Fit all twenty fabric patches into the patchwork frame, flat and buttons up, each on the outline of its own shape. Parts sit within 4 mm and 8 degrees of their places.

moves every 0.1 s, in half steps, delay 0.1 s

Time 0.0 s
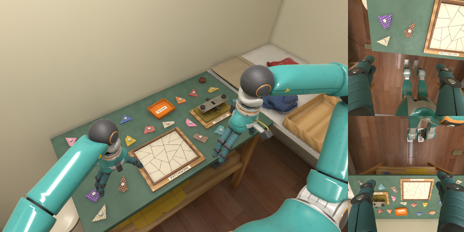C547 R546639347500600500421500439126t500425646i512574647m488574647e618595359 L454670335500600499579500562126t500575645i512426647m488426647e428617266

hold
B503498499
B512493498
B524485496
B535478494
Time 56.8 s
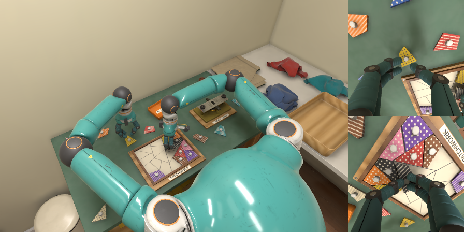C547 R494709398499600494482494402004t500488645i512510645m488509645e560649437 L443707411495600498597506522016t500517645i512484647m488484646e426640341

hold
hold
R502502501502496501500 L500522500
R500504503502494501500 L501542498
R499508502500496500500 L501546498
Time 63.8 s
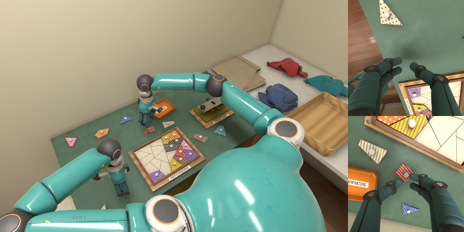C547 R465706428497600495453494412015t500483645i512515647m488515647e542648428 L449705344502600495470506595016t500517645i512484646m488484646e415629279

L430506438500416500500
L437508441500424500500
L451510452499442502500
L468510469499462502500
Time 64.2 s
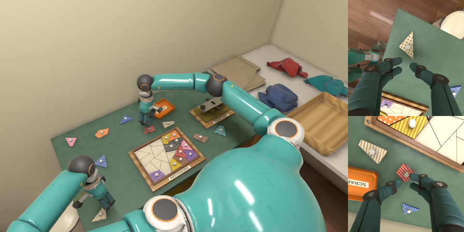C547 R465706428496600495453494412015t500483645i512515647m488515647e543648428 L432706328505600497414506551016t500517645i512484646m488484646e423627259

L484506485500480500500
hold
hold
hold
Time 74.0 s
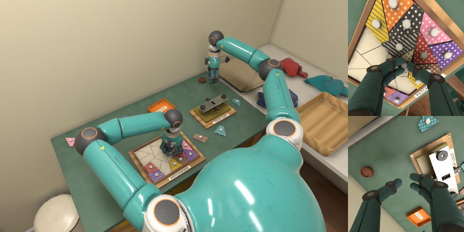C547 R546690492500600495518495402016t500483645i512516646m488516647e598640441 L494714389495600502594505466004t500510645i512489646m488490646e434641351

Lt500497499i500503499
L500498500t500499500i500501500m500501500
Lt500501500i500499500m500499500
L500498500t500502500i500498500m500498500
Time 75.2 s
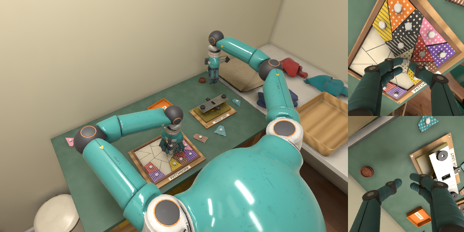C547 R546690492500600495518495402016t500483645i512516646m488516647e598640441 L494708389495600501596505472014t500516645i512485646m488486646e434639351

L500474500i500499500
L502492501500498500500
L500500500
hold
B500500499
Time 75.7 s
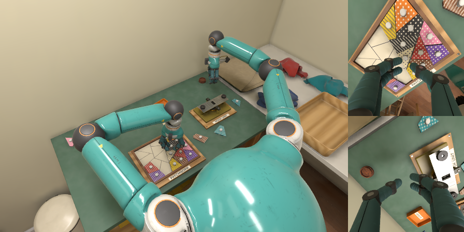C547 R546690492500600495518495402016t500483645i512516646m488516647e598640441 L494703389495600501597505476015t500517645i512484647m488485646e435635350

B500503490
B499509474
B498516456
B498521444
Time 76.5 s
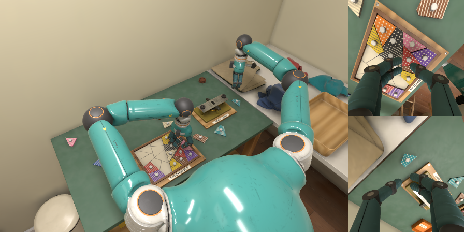C547 R579690482499600495495495400016t500483645i512516646m488516647e616640422 L505703394495600502589505454015t500517645i512484647m488485646e437635368

B499507479
hold
hold
hold
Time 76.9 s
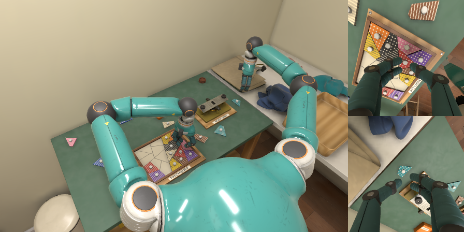C547 R586690478498600495489495401016t500483645i512516646m488516647e621640415 L507703395495600502586505450015t500517645i512484647m488485646e439635374

hold
hold
hold
hold
L481496505
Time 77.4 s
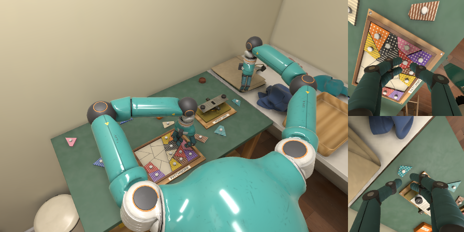C547 R586690479499600495489495401016t500483645i512516646m488516647e621640415 L507703395495600502586505450015t500517645i512484647m488485646e439635374

L457492512500498500500
L427490520500496500500
L402492529500496500500
L385496533500494500500
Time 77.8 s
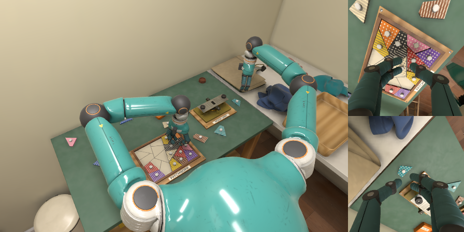C547 R586690479499600495489495401016t500483645i512516646m488516647e621640415 L498702397495600502587505451015t500517645i512484647m488485646e432635370

L380498534500494500500
L380498534500494500500e446498443
L379500535500494500500e453494444
L380504534502496501500
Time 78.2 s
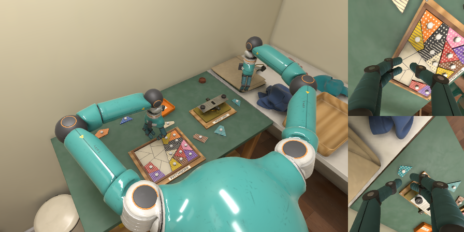C547 R586690479499600495489495401016t500483645i512516646m488516647e621640415 L472701404496600501589505455015t500517645i512484647m488485646e417635357

L377506534500494503500
L377508534499494502500
L380506537500494500500
L379508535502494501500
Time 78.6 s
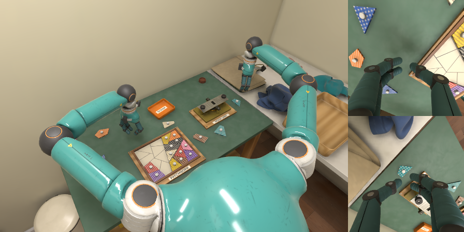C547 R586691479499600495489495401016t500483645i512516646m488516647e621639415 L446702411495600501591505458015t500517645i512484647m488485646e410636347

L383510533502496501500
L384512532502496501500
L395514531502496501500
L421514524499496502500
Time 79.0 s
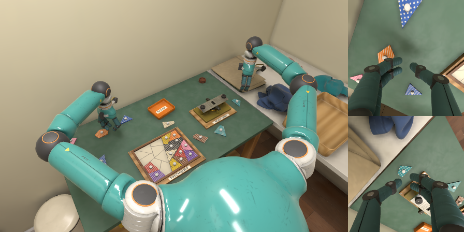C547 R586690479499600495489495401016t500483645i512516646m488516647e621639415 L419705418496600501592505462015t500517645i512484647m488485646e409639345

L449512515
L477508507502498501500
hold
L500500500
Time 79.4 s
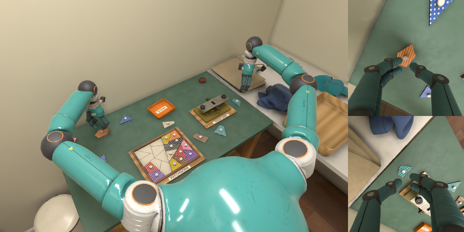C547 R586690479499600495489495401016t500483645i512516646m488516647e621639415 L407707422495600501593505464015t500517645i512484647m488485646e410642347

hold
L500504500
L502522501
L502540504e504510508
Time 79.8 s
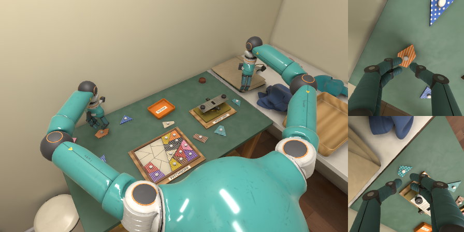C547 R586690479499600495489495401016t500483645i512516646m488516647e621639415 L407707422495600501593505464015t500517645i512484647m488485646e410642347

L502542504
L502532501t500496500i500504500m500503500
L501524498i500505500m500504500
L500514500t500496500i500505500
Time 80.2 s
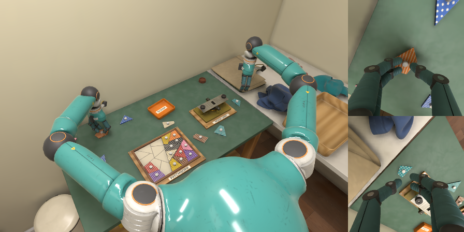C547 R586690479499600495489495401016t500483645i512516646m488516647e621639415 L407716422495600501593505464014t500516645i512485647m488485646e410644348

L500508500t500500501i500501500m500500501
Lt500497499i500502499m500502499
Lt500495498i500504498m500504498
L498500499
L498470499m500505499
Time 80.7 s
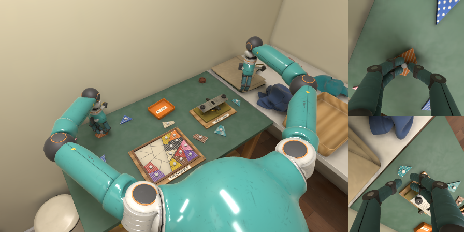C547 R586690478499600495489495401016t500483645i512516646m488516647e621639415 L407717422495600501593505464006t500511644i512489646m488487646e410645348

L500440500
L500450500t500498500i500501500m500503500
hold
Lm500503499
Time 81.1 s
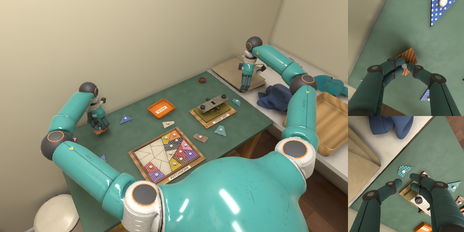C547 R586690478499600495489495401016t500483645i512516646m488516647e621639415 L407708422495600501593505464005t500511644i512490646m488488647e410641348

Lt500497499
L504498498500498500500
R500502500500494500500 L518494491500492500500
R499504502500488500500 L535490479500486500500
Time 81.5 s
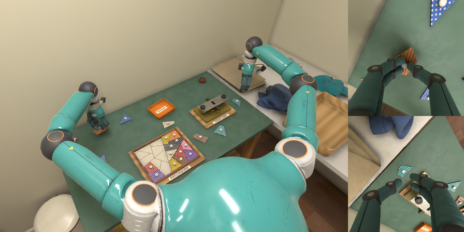C547 R586690479499600495489495401016t500483645i512516646m488516647e621639415 L407708422495600501594505465005t500511645i512490646m488488647e410641347

R497508500500482500500 L560488464500476500500
R496510502500474500500 L583488449500466500500
R496512502500466500500 L598490440500460500500
R495514503500460500500 L603492437498456499500t500496498i500503499m500504498
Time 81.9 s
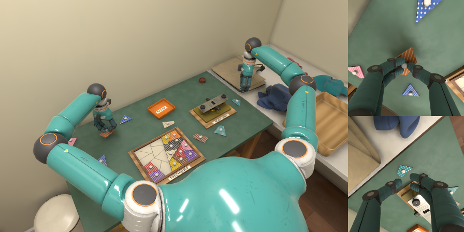C547 R586692479499600495503495400016t500483645i512516646m488516647e620640415 L420706415494600501598506482005t500511645i512490646m488488647e407638342

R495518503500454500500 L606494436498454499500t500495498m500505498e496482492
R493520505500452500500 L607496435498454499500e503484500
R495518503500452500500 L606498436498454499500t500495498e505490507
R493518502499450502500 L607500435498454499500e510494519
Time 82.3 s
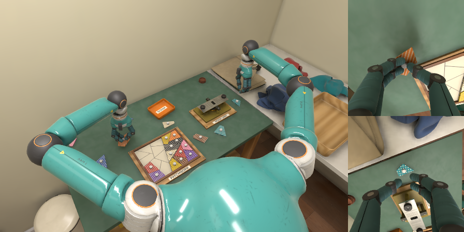C547 R585695479501600495532495405016t500483645i512516646m488516647e619642416 L440705403494600499599506511004t500510645i512491646m488488646e406635340

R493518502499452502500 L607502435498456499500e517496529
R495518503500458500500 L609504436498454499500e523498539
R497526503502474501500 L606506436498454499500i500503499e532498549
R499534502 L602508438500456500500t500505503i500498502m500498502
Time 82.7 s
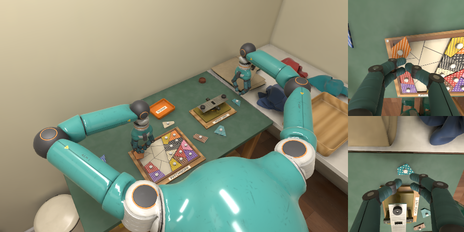C547 R583699480502600496566496425016t500483645i512516646m488516647e618644417 L467705387495600497588506547000t500506643i512492645m488492645e410634346

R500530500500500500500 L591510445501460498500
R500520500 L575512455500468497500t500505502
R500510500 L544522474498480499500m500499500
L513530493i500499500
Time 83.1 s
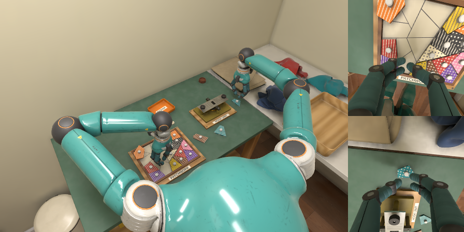C547 R583706480502600496569496428016t500483645i512516646m488516647e618646417 L487707375496600496571506570003t500510645i512491647m488490647e418635358

L500520500
L500506500
hold
L500500500
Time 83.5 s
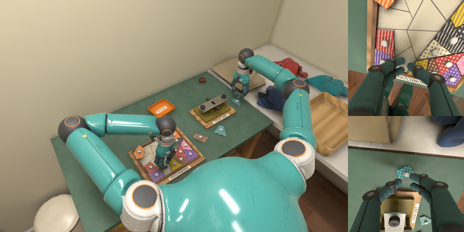C547 R583706480502600496569496427016t500483645i512516646m488516647e618647417 L489711374496600495569506572004t500511645i512490647m488490646e420638360

L500498500t500503500i500496500m500496500
L500484500t500506500i500494500m500494500
L496468502500498500500
L473462517500490500500
L444464534500480500500
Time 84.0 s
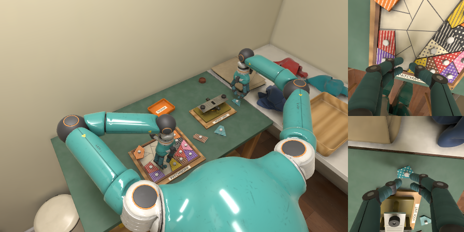C547 R583706480502600496569496427016t500483645i512516646m488516647e618647417 L489708374496600495569506572012t500515645i512486647m488486646e419636359

L421472547500470500500
L410480553500466500500
L412492555500466500500
L418500550500468500500e481498466
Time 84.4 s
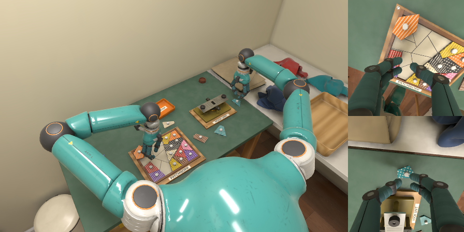C547 R583706480502600496569496427016t500483645i512516646m488516647e618647417 L473701383498600495553506585016t500517645i512484647m488484646e411633348

L440508536500478500500e489496478
L460510524502486501500e495502491
L483508512
L493502505502498501500
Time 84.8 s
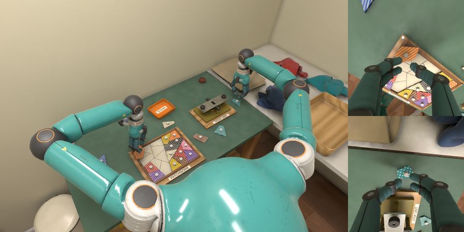C547 R583706480502600496569496427016t500483645i512516646m488516647e618647417 L459702391499600494537506593016t500517645i512484647m488484646e408633342

hold
hold
L500522497500492500500
L498542499500488500500
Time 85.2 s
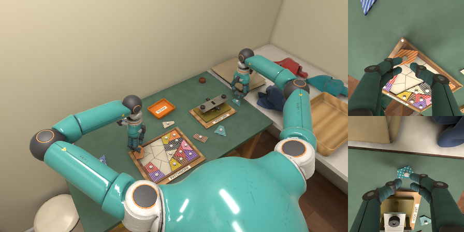C547 R583706480502600496569496427016t500483645i512516646m488516647e618647417 L458703392498600494536506593016t500517645i512484647m488484646e408633342

L498544499500490500500
L500534500t500496500i500505500m500504500
L500524500t500495500i500506500m500505500
L500514500
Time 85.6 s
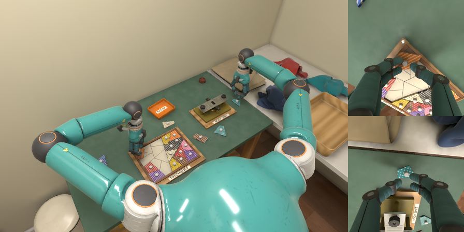C547 R583706480502600496569496427016t500483645i512516646m488516647e618647417 L458711391499600494529506595015t500517645i512485647m488485646e408637343

Lt500499500i500502499m500501500
Lt500496499i500505498m500502499
Lt500493497i500507497m500505498
L498500499t500492497i500508497m500506498
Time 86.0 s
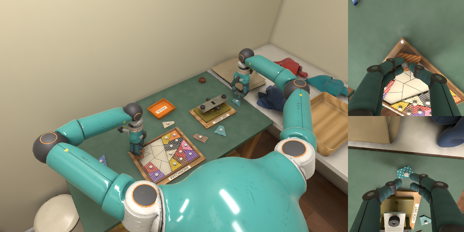C547 R583706480502600496569496427016t500483645i512516646m488516647e618646417 L458712392499600495529505595008t500513645i512488647m488488646e408638343

L498470499t500493497i500508497m500506498
L500440500
L501452498t500493497
L501482498i500507497m500505498
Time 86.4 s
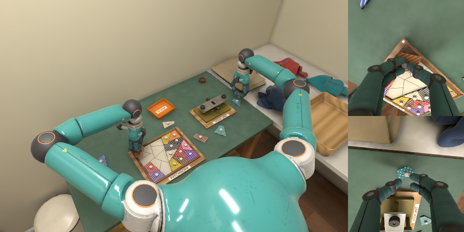C547 R583706480502600496569496427016t500483645i512516646m488516647e618647417 L458706391499600495529506595003t500510644i512490646m488491646e408635342

hold
hold
R500500500500494500500 L513494493500496500500
R500500500500490500500 L531488481500490500500
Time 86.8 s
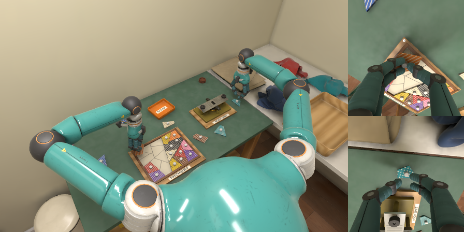C547 R583706480502600496569496427016t500483645i512516646m488516647e618647417 L458704391499600494529506595003t500510644i512490646m488491645e408634342

R500500500500488500500 L555490467500482500500e515486517
R500500500500490500500 L575498455500476500500
R501500498500494500500 L590506447500472500500
L591516445498472499500
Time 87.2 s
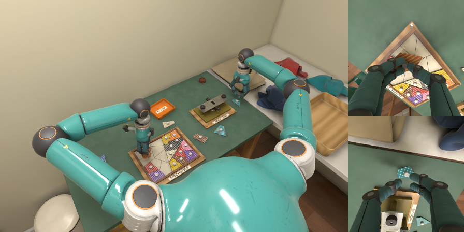C547 R583706480502600497574496433016t500483645i512516646m488516647e618646417 L469702385499600495517505598003t500510644i512490646m488491645e410632345

L580524452498474499500
L562530462498480499500
L533532478500488500500
L511530493500496500500e510510513
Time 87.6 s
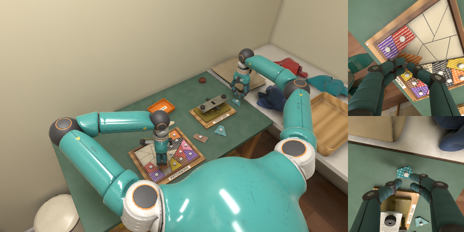C547 R583706480502600497575496434016t500483645i512516646m488516647e618646417 L485706375500600494500506600003t500510644i512490646m488491645e417635356

L500518500
L499506502
hold
hold
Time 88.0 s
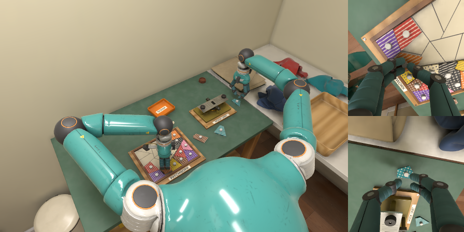C547 R583706480502600497575496434016t500483645i512516646m488516647e618646417 L488711374500600494497506600003t500510644i512490646m488491645e418636358

R500522500500496500500 L500502500
R502542501500492500500 L500506500t500494498i500506498m500504499
R500544503 L502508501t500495498m500503499
R499536502t500503500i500496500m500496500 L500508503
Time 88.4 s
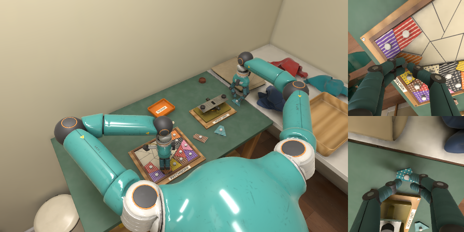C547 R583711480502600497577496436016t500483645i512516646m488516647e618648417 L488712374500600494497506600003t500510644i512490646m488491646e418637358

R500522500t500504500i500495500m500495500 L500508500i500505498
R501514498t500504500m500495500 L498508499t500496498
Rt500504500i500496500m500496500 L500506497m500502499
Rt500501499i500499499m500498499
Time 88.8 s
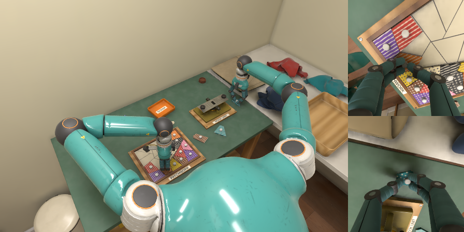C547 R583715481502600497577497436008t500487645i512512647m488513647e618651417 L488713374500600494497506600003t500511644i512490646m488491646e418638358

Rt500504498i500497498m500496498
R500498500 Lt500497499i500504499
R500468500t500504499i500496499m500496498 L500498500t500499500i500501500m500501500
R500438500 Lt500501500i500499500m500499500
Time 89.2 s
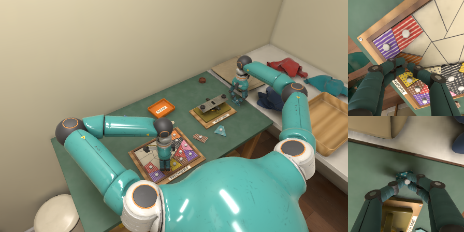C547 R583715480502600497577496436005t500489644i512510645m488511646e618651417 L488714374500600494497506600004t500511644i512490647m488491646e418638358

R500452500 Lt500502500i500498500m500498500
R498484499m500497499 Lt500503500i500497500m500496500
L500500500t500503500
hold
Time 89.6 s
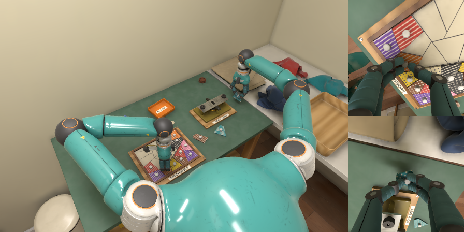C547 R583707480502600497577496436004t500489644i512510646m488510646e618647417 L488713373500600494497506600009t500514645i512487647m488488646e418638358

R500494500 L500498500i500497499m500498500
R500464500 L500490500t500501501i500498500m500498501
R498434499 L497480500t500502501i500498500
R491432485 L489474501500502500500m500498500
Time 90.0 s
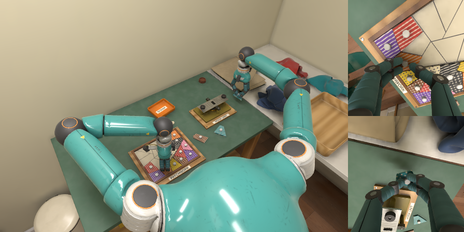C547 R583701480502600497577496436004t500489644i512510646m488510646e618646417 L488712373500600494497506600013t500516645i512485646m488486646e418637358

R482446465500498500500 L475474503500506500500m500499500
R465466433 L452478505500514500500
R448484406500496500500 L431484509500520500500
R439496394 L421490508500520500500
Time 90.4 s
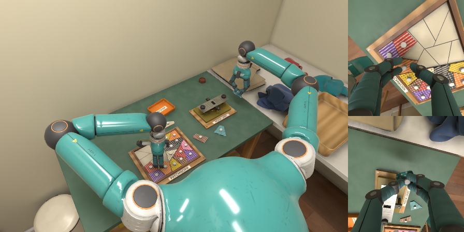C547 R577691469502600497578496437004t500489644i512510646m488510646e623640414 L480707374500600494505506600015t500517646i512485647m488485646e414634352

R434498395499496502500 L420492510500520500500
R428500395497496500500e507490495 L419494511500522500500
R427502399 L420496510499524502500
R422506403499496502500 L420496510499522502500
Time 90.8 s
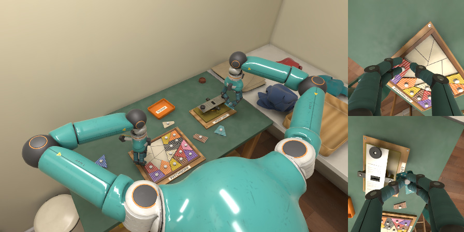C547 R564691446503600497580496440004t500489644i512510646m488510646e628638411 L462705376500600494521506598015t500517646i512484647m488484646e405633337

R418510405499496502500 L420496510502522501500
R414514407498496499500 L420498510502524501500e488490451
R413516411498496499500 L420500510500524500500
R410518414499496502500e425508526 L419500511500522500500
